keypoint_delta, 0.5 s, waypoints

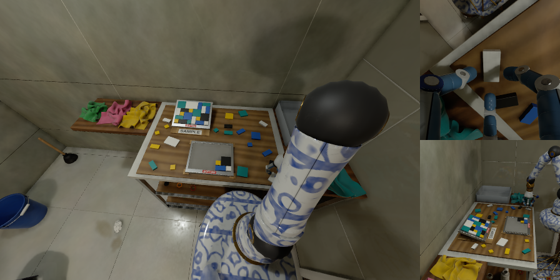R 328 650 286, 1 100 0, -34 0 94, 42, tips 0 -29 147, 25 15 146, -25 14 147. Base. Head 6 53. Camera 703, 0 80 60, 100 0 0

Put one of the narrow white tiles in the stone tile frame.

R499527501499501504502501495t500500500i500500500m500500500 B500500500
